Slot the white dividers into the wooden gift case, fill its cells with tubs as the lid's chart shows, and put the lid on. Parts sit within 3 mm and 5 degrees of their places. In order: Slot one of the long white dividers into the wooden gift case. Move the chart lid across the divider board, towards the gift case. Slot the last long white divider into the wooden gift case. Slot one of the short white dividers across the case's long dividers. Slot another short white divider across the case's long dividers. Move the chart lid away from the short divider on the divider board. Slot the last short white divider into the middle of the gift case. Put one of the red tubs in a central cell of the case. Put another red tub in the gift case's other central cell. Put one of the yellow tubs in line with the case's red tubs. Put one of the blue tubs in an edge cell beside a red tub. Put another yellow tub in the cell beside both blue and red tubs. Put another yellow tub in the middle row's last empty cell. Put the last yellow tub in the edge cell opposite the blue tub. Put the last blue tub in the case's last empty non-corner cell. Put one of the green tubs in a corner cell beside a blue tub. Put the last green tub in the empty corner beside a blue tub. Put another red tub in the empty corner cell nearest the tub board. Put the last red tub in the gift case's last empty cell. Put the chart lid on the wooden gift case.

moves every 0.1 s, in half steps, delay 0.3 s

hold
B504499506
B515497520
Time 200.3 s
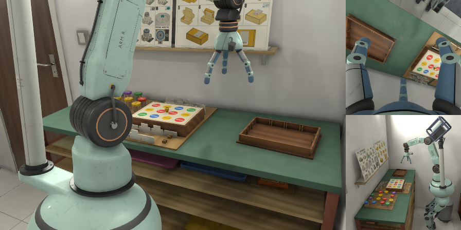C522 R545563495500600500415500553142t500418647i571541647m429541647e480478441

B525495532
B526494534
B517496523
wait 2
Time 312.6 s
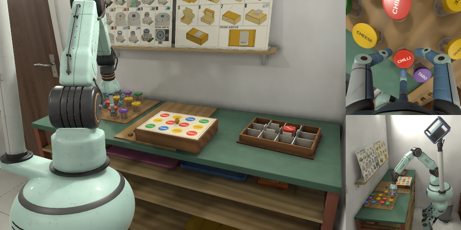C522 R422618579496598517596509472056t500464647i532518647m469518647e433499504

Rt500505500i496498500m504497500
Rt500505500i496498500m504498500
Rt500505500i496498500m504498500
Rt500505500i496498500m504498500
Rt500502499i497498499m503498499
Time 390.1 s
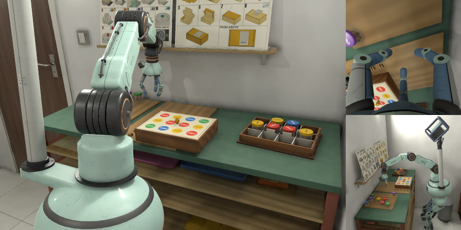C522 R471605593495600505596503528056t500464646i531518647m469518647e466520506

B500520500
B500524500
B500527500
B500531500
B500533500
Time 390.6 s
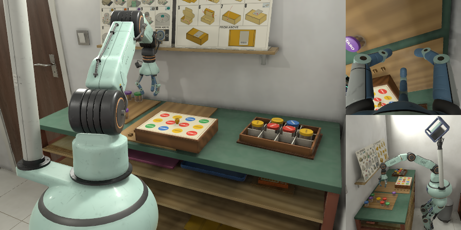C522 R465605596495600505596503528056t500464646i531518647m469518647e459520510

B500535501
B500537501
B500537500
B500537500
B500536500
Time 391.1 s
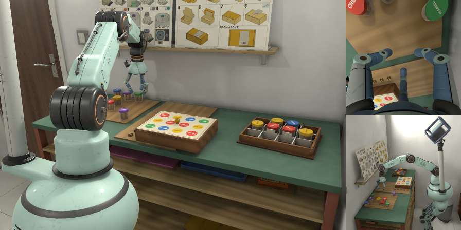C522 R451605603495600505596503528056t500464646i531518647m469518647e446520516

B500534500
B500532500
B500529500
B500526500
B500522500
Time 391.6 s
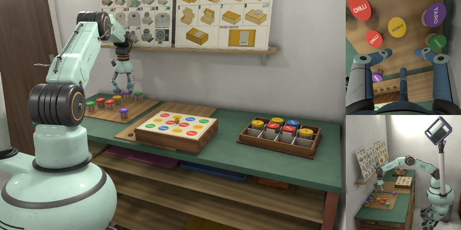C522 R431605613495600505596503528056t500464646i531518647m469518647e425520527

B500518500
B500513500
B500508500
hold
hold
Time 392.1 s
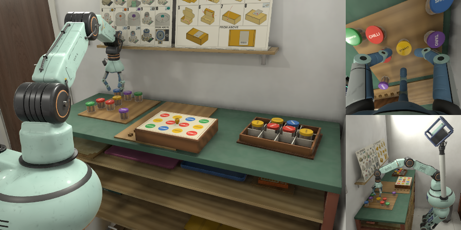C522 R420605618495600505596503528056t500464646i531518647m469518647e416520531

hold
hold
hold
R503512500
R507524500
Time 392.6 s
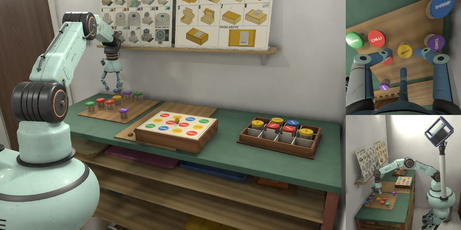C522 R419605619495600505596503528056t500464646i531518647m469518647e414520532

R504524499
R503514500
R500508500
hold
hold
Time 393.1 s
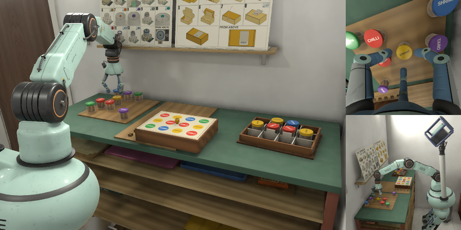C522 R420609619495600505596503528056t500464646i531518647m469518647e415521533

hold
R500514500
R500530503
R500538503
R498534501
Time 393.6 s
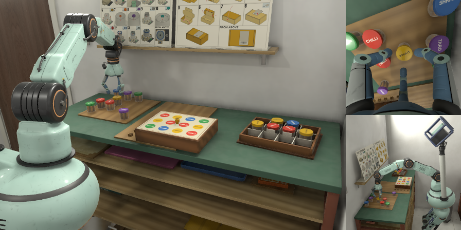C522 R420611619495600505596503528056t500464646i531518647m469518647e415522533

R500524500
R500516500
hold
hold
Rt500504500i496497500m505497500
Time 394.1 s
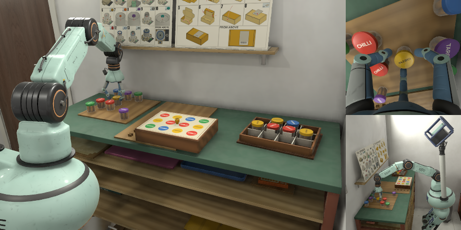C522 R420618620495600505596503528056t500464646i531518647m469518647e415525535

hold
Ri496497500
Rt500504501i495498500m505497500
Rt500504501i495498500m505497500
Rt500504500i499500500m501499500
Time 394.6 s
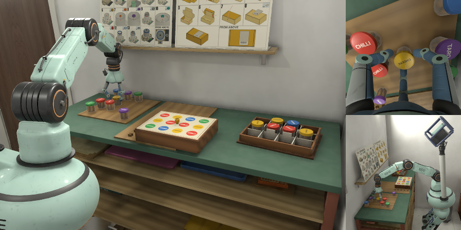C522 R420619620495600505596503528048t500467646i528516647m473516647e415525535

Rt500506500
Rt500502499i497499499m503499499
Rt500506498i489494496m511494496
Rt500511496i483490493m518490493
Rt500514494i480488491m521488490
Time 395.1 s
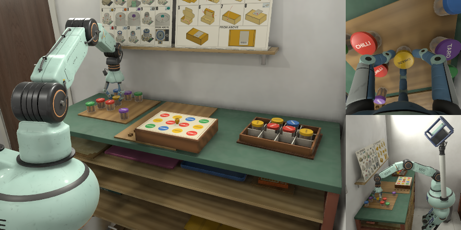C522 R420619620495600505596503528043t500472647i527515647m474515647e415525535

Ri480490491
hold
Rm520489491
hold
R500496500
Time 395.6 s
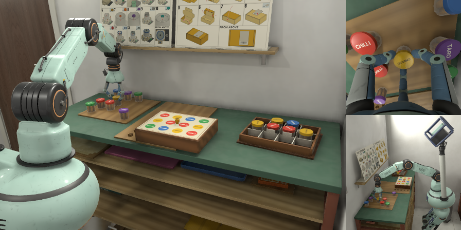C522 R420619620495600505596503528039t500473646i525514646m476514647e415525535

R500476500
R502450499
R508426491500498500500
R521416482500496500500
R546434461498492501500
R569466442498486501500
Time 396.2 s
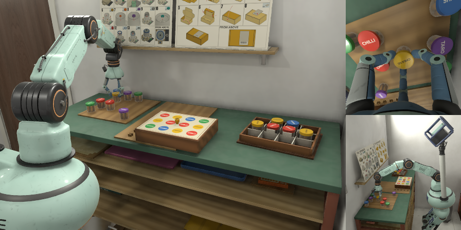C522 R420609619495600505596503529039t500473646i525514646m476514647e415521533

R582484432499482498500
R580492433499482498500
R580494433500482500500
R580494433498482501500
R583492431497482500500
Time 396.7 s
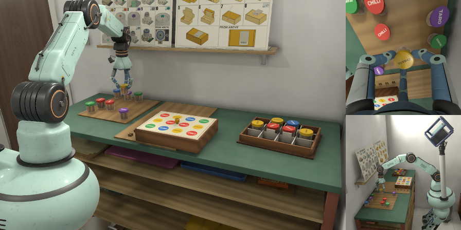C522 R436599606495600504592503539039t500473646i525514646m476514647e421509524

R582494432499482498500
R578494434500482500500
R582496432500482500500
R582496432499482498500i480491492m520490491
R580498430499482498500
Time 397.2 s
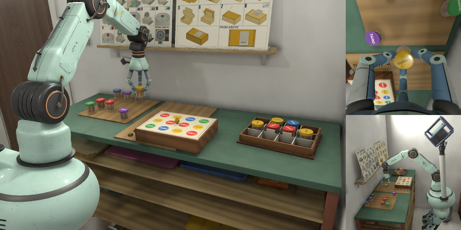C522 R458598588494600503584503554039t500473646i525514646m476514647e430500513

R580498430499484498500
R580498433497484500500
R578500434498482501500
R582502432500482500500
R582502432499482498500
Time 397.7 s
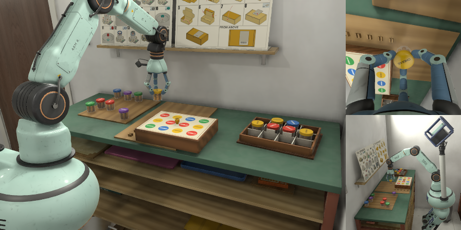C522 R480597569494600502574503567039t500473646i525514646m476514647e438496504

R580502433499482498500
R580504433500482500500
R582506432500482500500
R583506434499482498500
R582506432499482498500
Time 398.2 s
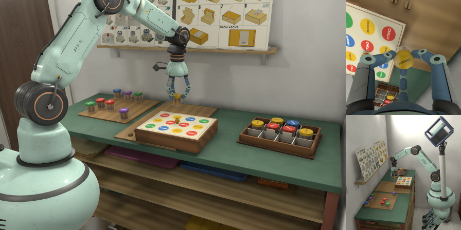C522 R502597551493600501561503579039t500473646i525514646m476514647e447497498

R580506433500484500500
R578506434500484500500i479492492
R580506433500482500500
R577506436499482498500
R565506444499486498500
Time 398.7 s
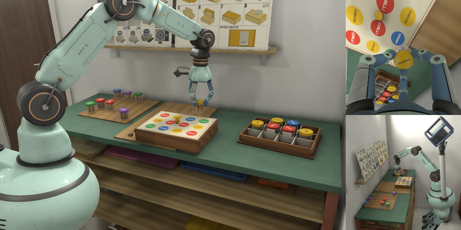C522 R525599532493600500547503588039t500473646i525514646m476514647e459502492

R552504456500488500500
R536504471500492500500
R522502483499496498500
R510502493
hold
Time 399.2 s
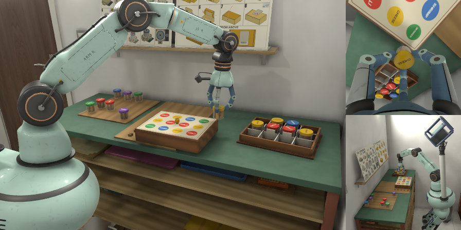C522 R542601517493600499535503594039t500473646i524515647m476514647e470510486

hold
hold
B500499500
Rt500512496i480490491m521491491 B500495500
B500490500
B501485500
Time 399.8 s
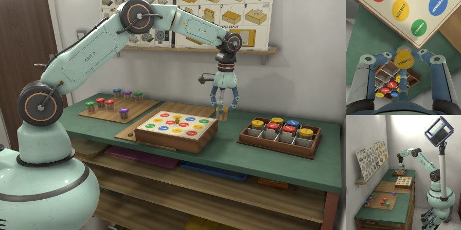C522 R544601516493600499534504594039t500473646i524515647m476514647e472511485

B501481500
B501476500
B500473500
B501470500
B501467500
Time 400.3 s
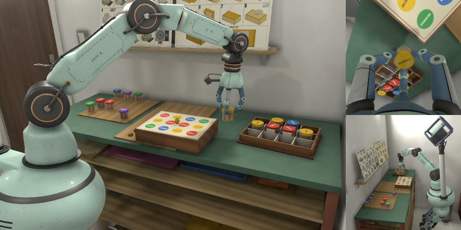C522 R552601512493600498534504594039t500473646i525514647m476514647e480511482

B501465500
B501463500
Ri479492491 B501462500
B501463500
B501464500
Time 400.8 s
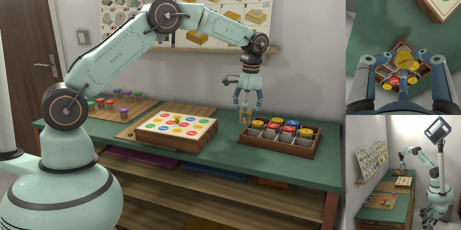C522 R567601505493600498534504594039t500473646i525514647m476514647e492511476

B501466500
B501468500
B501470500
B501474500
B501477500
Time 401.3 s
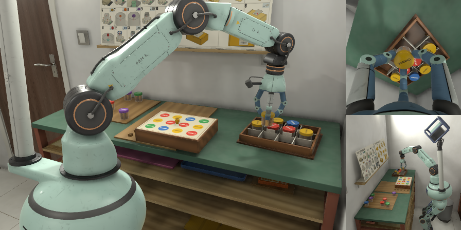C522 R585601497493600499534504594039t500473646i525514647m476514647e510511467

B500482500
B500487500
B500492500
B500496500
hold
